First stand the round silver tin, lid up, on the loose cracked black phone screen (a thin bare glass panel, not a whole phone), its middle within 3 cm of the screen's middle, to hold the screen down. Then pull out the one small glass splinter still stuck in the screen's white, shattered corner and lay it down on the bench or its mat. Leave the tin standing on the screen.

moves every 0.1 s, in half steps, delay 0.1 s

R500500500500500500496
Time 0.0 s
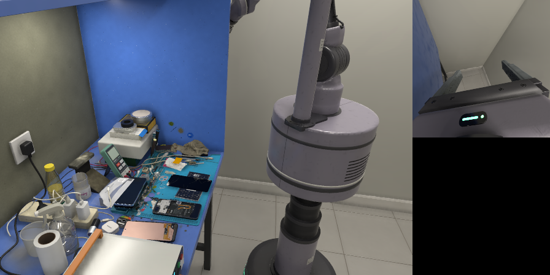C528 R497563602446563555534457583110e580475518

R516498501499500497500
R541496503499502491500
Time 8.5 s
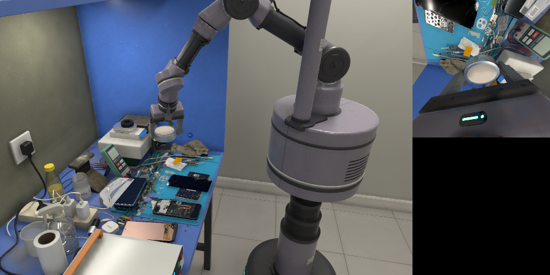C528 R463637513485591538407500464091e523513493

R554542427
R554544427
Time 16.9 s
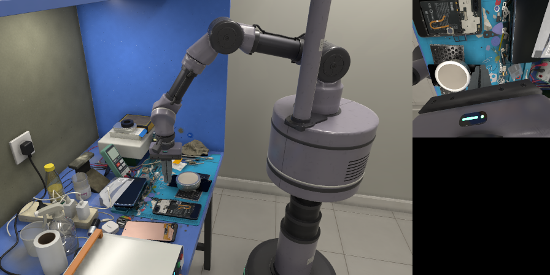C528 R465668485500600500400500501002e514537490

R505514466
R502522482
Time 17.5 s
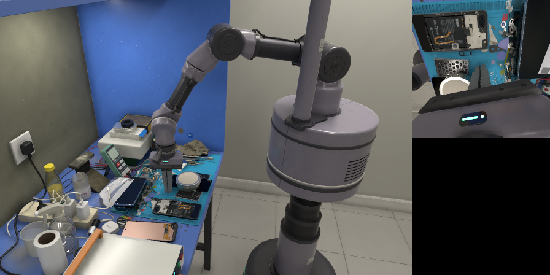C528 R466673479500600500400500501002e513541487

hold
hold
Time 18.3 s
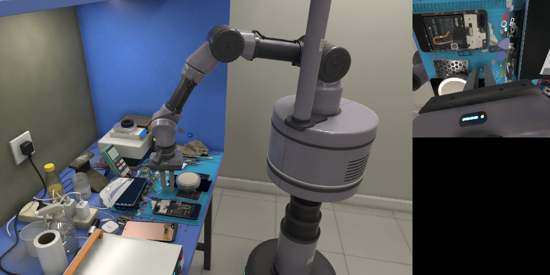C528 R466674479500600500400500501016e513542487

R500452500
R502436501506494500500
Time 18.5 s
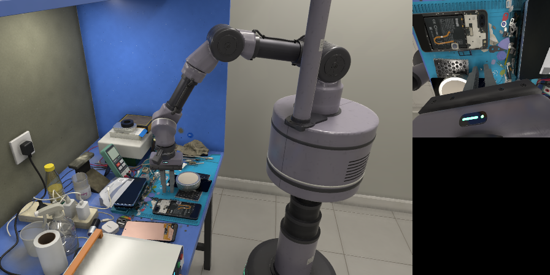C528 R466670479500600500400500501016e514537487

R502430501515486501540
R500438500520478503540
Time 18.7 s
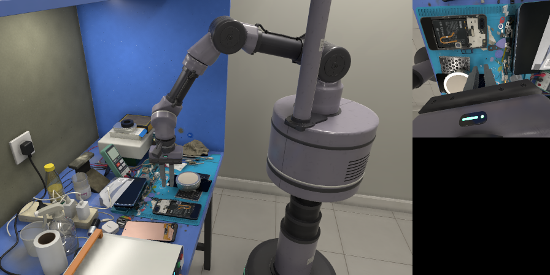C528 R466663479499600503400499498016e516531485

R500450500524476504540
R500454500524474504540
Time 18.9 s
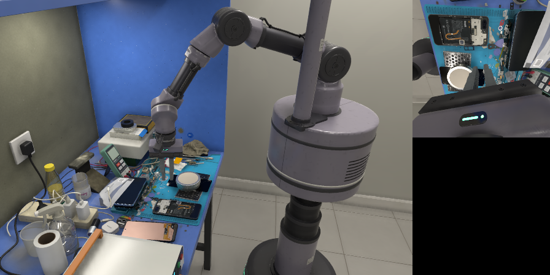C528 R466656479497599511401498489033e519526482

R498454499525474502540
R498460499525476502540
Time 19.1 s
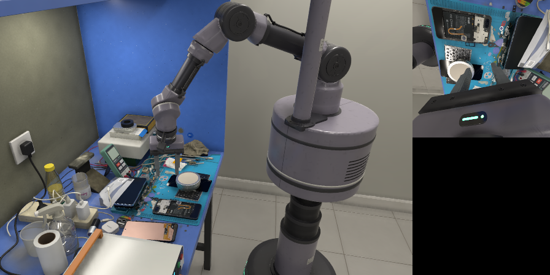C528 R466651479494598519402498479073e521523479

R500466500522480503527
R500474500516486503500
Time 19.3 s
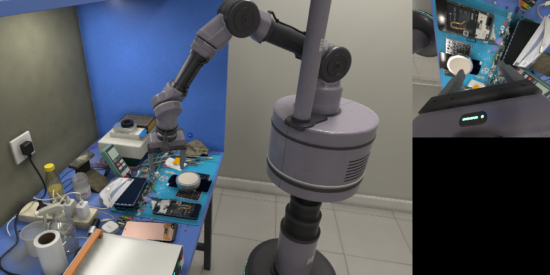C528 R466647479491596527405499470110e523521476

R500484500510490501500
R500492500
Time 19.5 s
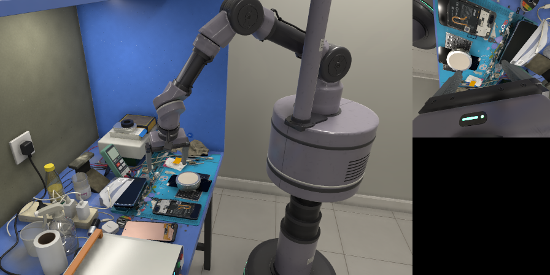C528 R466644479488594531406499465110e524520475

hold
hold
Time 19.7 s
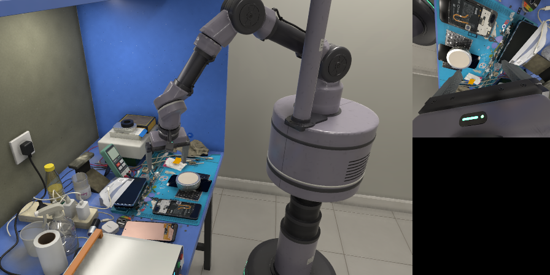C528 R466644479488594532407500464110e524520475

hold
hold
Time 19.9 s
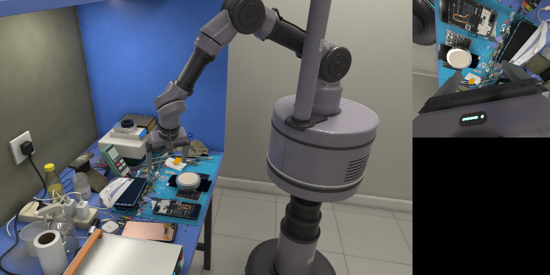C528 R466644479488594532407500464110e524520475

hold
hold
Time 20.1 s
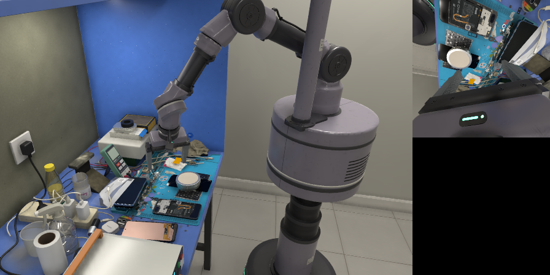C528 R466644479488594532407500464110e524520475

hold
hold
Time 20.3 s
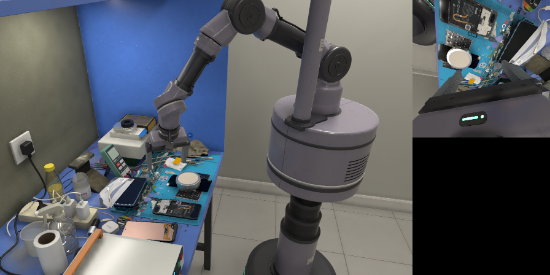C528 R466644479488594532407500464110e524520475

hold
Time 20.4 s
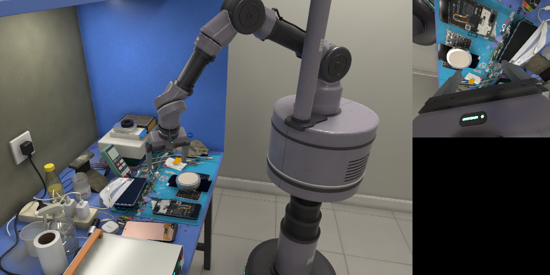C528 R466644479488594532407500464110e524520475

hold
hold
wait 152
done
